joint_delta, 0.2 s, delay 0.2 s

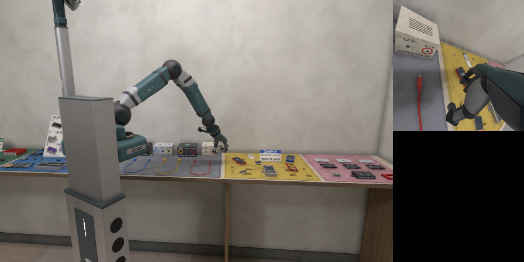R joints 22 49 99 -1 -6, 621 -215 927, -8 -3 -100, 95 -30 -7, 36, tips 15 12 112, 16 82 113, 6 43 74. Torso joints 743. Base. Camera -696 -947 1405, 80 55 -22, 56 -83 -1

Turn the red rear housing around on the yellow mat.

R541610328529431499t500500500i500500500m500500500 B500500500
